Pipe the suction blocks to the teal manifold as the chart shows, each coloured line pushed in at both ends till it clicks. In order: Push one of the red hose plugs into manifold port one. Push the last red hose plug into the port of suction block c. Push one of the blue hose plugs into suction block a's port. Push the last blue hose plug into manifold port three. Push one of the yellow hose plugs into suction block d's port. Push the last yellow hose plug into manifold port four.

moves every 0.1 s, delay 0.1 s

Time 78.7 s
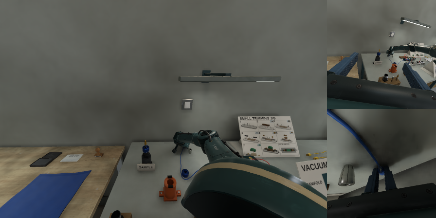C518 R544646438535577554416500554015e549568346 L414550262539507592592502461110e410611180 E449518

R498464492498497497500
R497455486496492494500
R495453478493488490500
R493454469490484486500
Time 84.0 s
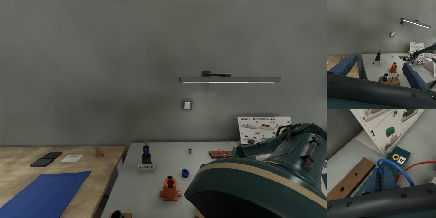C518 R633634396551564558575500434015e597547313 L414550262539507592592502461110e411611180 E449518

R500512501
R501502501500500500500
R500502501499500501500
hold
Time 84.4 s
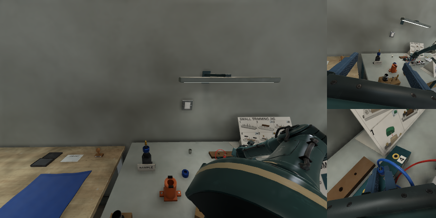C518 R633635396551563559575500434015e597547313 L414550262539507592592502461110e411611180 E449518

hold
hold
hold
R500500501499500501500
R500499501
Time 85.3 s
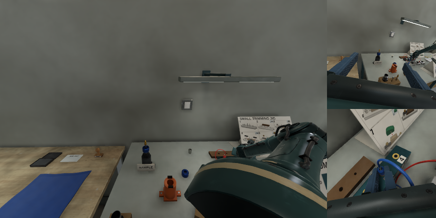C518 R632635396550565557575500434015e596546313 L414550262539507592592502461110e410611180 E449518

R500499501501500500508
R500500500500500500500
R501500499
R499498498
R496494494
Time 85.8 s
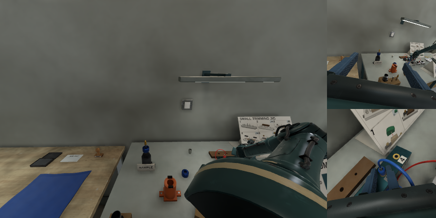C518 R632635396550564558575500434023e597546313 L414550262539507592592502461110e410611180 E449518

R490488488500500501500
R485480482500501503500
R482475477499504507500
R478473474497507512500e506470475
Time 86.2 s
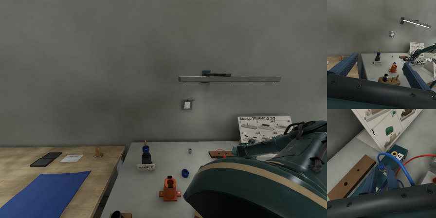C518 R628630391549565557575501434023e599541307 L414550262539507592592502461110e410611180 E449518

R477474474496510518500e502468477
R477476476495513523500e498467481
R475477479495515526504e496470483
R472476482495516527500e498478482
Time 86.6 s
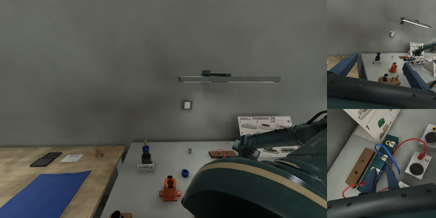C518 R618617380537581546560517422023e600525296 L414550262539507592592502461110e410611180 E449518

R469477485495516528500e503492480
R466477489495515528500
R463479493495515528500
R462480498494516528500
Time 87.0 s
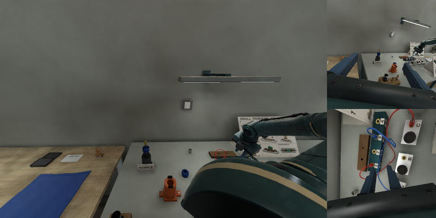C518 R606609374515592535534529411027e601522289 L414550262539507592592503461110e410611180 E449518

R460480502494516529500
R459481505495516529500
R460482506495516528500
R460482508495515527500
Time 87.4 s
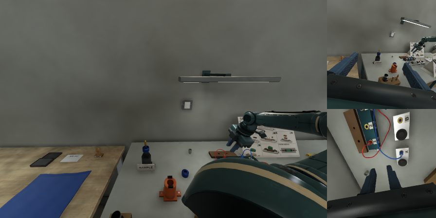C518 R587599375480594528496528404027e603528288 L414550262539507592592502461110e410611180 E449518

R460481509495515527500
R460482510495515527500
R464483509495514526504
R469485508496512522500
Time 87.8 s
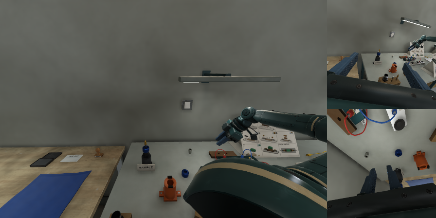C518 R572593378454584529469516406027e604533289 L414550262539507592592502461110e410611180 E449518

R476488507497510517500e501506501
R484492505498506511497
R492496502499503506500
hold
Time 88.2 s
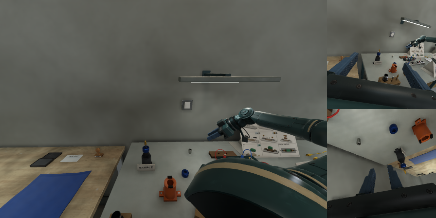C518 R562587381438571534453501412028e605537290 L414550262539507592592502461110e411611180 E449518

hold
hold
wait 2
E491504
E467515
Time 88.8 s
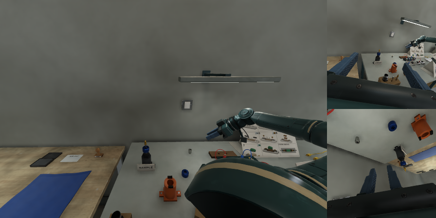C518 R561587381438570534452500412028e605537290 L414550262539507592592502461110e411611180 E449518

E435529
E410541
E403545
E418538
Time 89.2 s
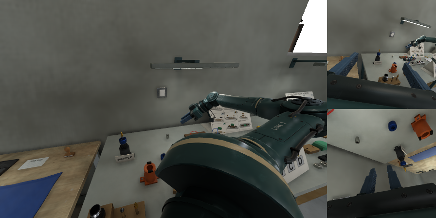C527 R509583394430570513482500402028e579533320 L407547234508507599600502492110e429608155 E431527

hold
hold
hold
hold
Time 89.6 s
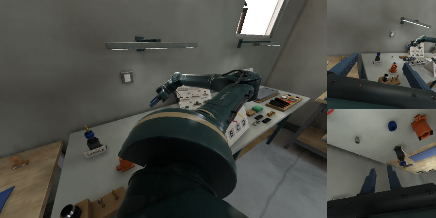C531 R479581393429570500500500400028e562531333 L407545218490507599600502509110e443606144 E421531

hold
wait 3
B497499501
B493497502
B489495503
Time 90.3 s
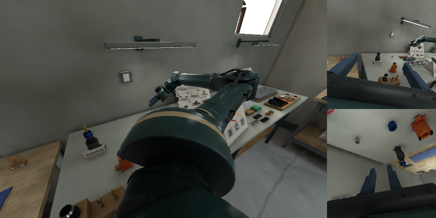C531 R479581393429571500500500400028e562531334 L407545218490507599600502510110e443606144 E421532

B485492505
B481490506
B477489507
B473487508
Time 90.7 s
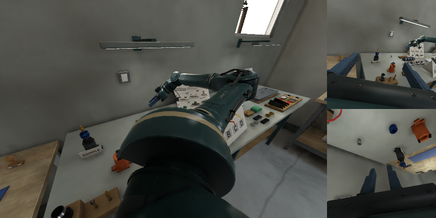C531 R479582393429570500500500400028e560531333 L407545218490507599599502510110e442606144 E421532

B469485510
B466483511
B462481512
B459480513
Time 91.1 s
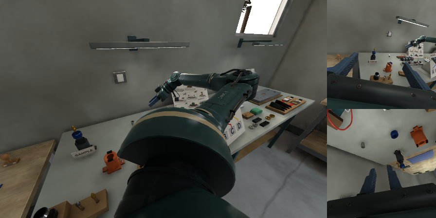C531 R479581393429570500500500400028e560531333 L407545218490507599599502510110e441606144 E421532

B456478514
B453476515
B449475516
B446474517
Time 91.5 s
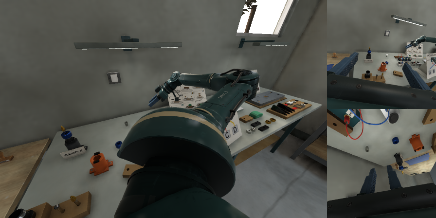C531 R479582393429571500500500400028e562531333 L407545218490507599599502510110e443606144 E421532

B444472518
B442471518
B440470519
B438469520
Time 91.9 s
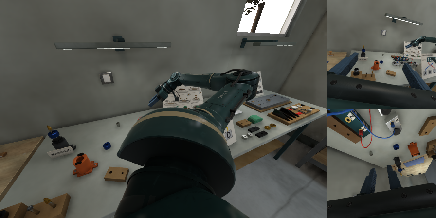C531 R479582393429571500500500400028e561531333 L407545218490507599599502510110e443606144 E421532

B436468520
B435467520
B434466521
B433466521
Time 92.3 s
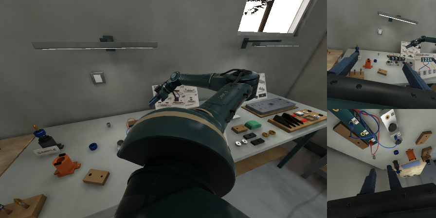C531 R479581393429570500500500400028e561531334 L407545218490507599599503510110e443606144 E421532

B432466522
B431465522
B431465522
B432466521
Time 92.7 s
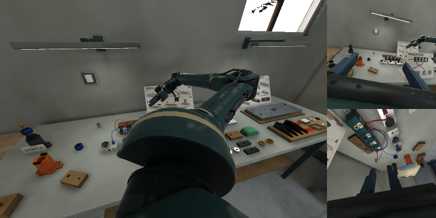C531 R479581393429570500500500400028e561531334 L407545218490507599599502510110e443606144 E421531

B432466521
B433466521
B433466522
B434467521
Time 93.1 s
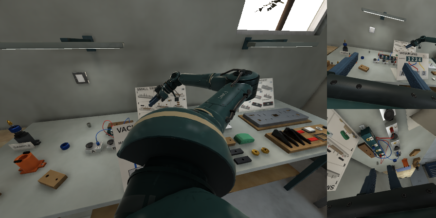C531 R479581393429570500500500400028e558531332 L407545218490507599599502510110e438606144 E421531

B435468520
B436468520
B438469520
B441470519
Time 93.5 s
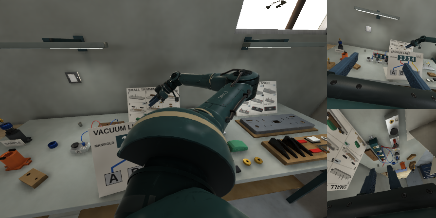C531 R479581393429570500500500400028e561531333 L407545218490507599599503510110e443606144 E421532

B443471518
B445472517
B447474517
B450475516
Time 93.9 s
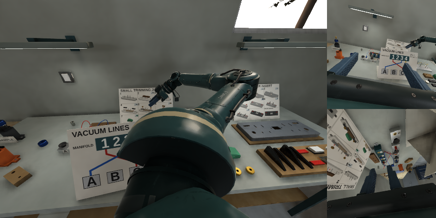C531 R479581393429570500500500400028e559531332 L407545218490507599599502510110e439606143 E421532

B454477515
B456479513
B460480512
B463482512
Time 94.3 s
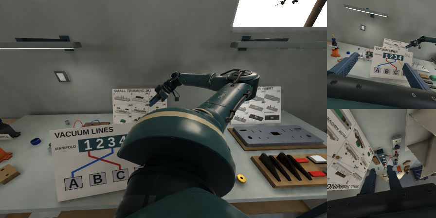C531 R479581393429570500500500400028e561531334 L407545218490507599599503510110e443606144 E421532

B467484511
B470486509
B474487508
B478489507
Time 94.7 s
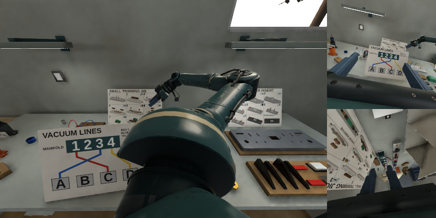C531 R479581393429570500500500400028e561531334 L407545218490507599599503510110e443606144 E421532

B482491506
B486493504
B490495503
B495498502
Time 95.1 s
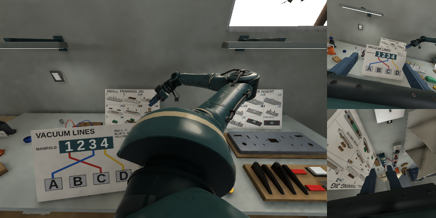C531 R479581393429570500500500400028e561531333 L407545218490507599599503510110e443606144 E421532

hold
hold
hold
hold
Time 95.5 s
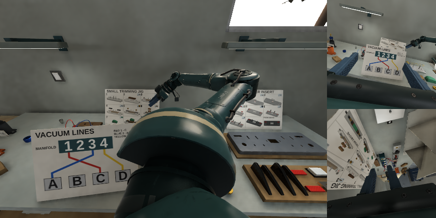C531 R479581393429570500500500400028e561531334 L407545218490507599599502510110e443606144 E421532

R505502501
R511504502500500499500
R523509505500500497500
R534514508500499496500
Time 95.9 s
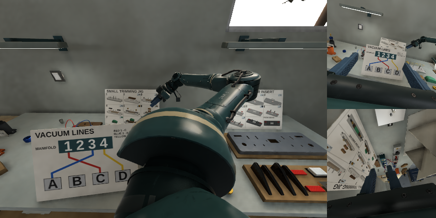C531 R482583394430571500500500400028e562532333 L407545218490507599599502510110e443606144 E421532

R542519509500499495500
R545524510500499494500
R543531509500499493500
R538537508500499493500e499508503
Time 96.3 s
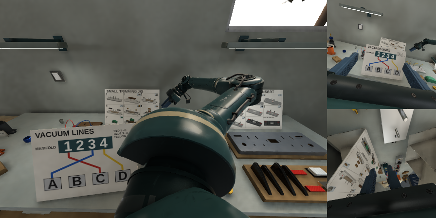C531 R502594398436577499502500400028e564535331 L407545218490507599599502510110e443606144 E421532

R529543506500499494500e497510505
R521547505500499494500
R514548503501500494500
R509544502501500495500
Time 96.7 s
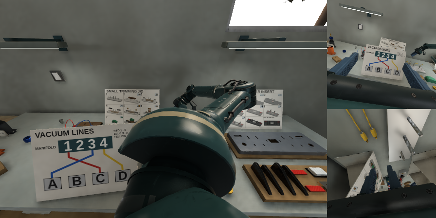C531 R512613400443582498503500400028e563541334 L407544218490507599599502510110e443606144 E421532

R506532501
R504520501
R502510501500500499500
hold
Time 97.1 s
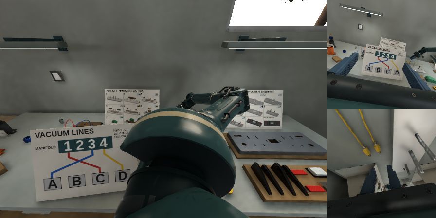C531 R514623400445583498503500400028e561546335 L407544218490507599599502510110e443606144 E421532

hold
hold
R500505500500499502500
R500513500500497503500
R499522501499495506500
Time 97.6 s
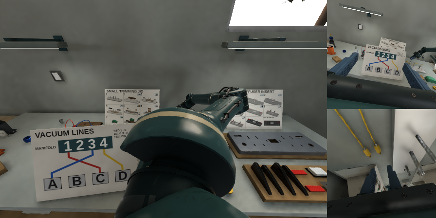C531 R514624400444583498504500400028e560549336 L407544218490507599599502510110e443606144 E421532

R500528502499493507500e488537506
R500529502500494506500e487540505
R500526501500496504500e488533501
R500520500500498502500e490523502
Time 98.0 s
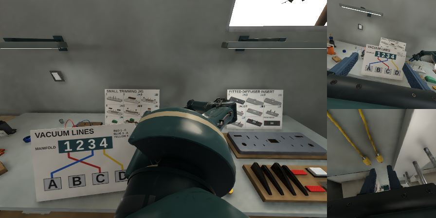C531 R514636401437577492513500401028e555564338 L407545218490507599599502510110e443606144 E421532

R500514500e494514499
R501510500e496511499
R501508500e497509499
R501505500e498506499
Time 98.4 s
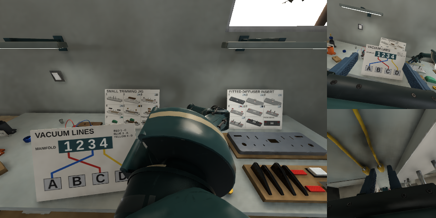C531 R514642401436577491514500401028e553569338 L407545218490507599599502510110e443606144 E421532

R500503500
hold
hold
hold
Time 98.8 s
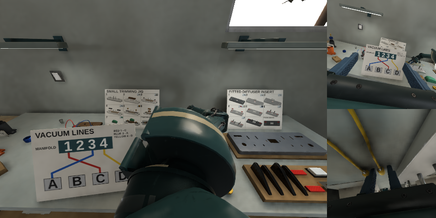C531 R514643401436577491514500401028e553570338 L407545218490507599599502510110e443606144 E421532

R500502500
R500504500
R500500500
hold
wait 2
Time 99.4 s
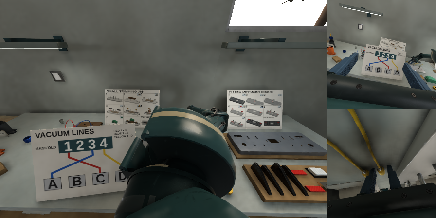C531 R514643401437577491514500401028e553570337 L407545218490507599599502510110e443606144 E421532

hold
hold
R498500500
R498500500500500500472
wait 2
